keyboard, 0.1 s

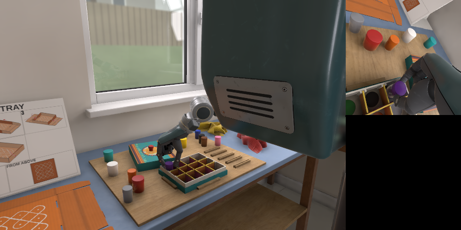R -19 365 709, -2 100 0, -99 -2 16, 15, tips 15 25 124, 15 66 125, 7 44 63, -10 42 56, -22 41 51. Base. Camera 422, 0 26 97, 100 1 0

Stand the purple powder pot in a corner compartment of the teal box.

> z3 thumb 0 -1 0 index 0 1 0
